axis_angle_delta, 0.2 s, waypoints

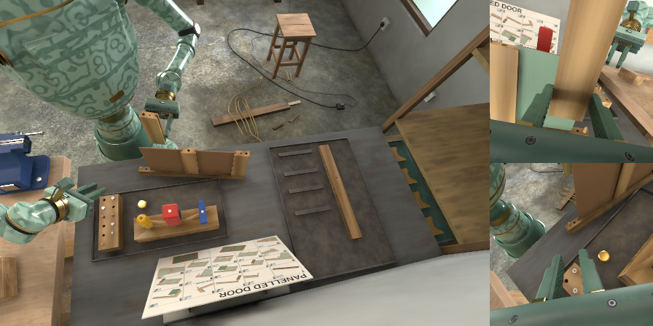R 388 -272 198, -13 69 -71, 98 21 3, 22. L 370 -16 185, 55 -83 -9, -83 -56 3, 49. Base. Camera 823 -255 961, -18 40 -90, 79 61 11

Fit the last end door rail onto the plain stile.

right position: 0.0 0.0 0.0
left position: -3.1 -3.7 -3.5; rotation: -0.14 -0.72 0.68 3.7; gripper: 4.0
base: 0.0 0.0 0.0
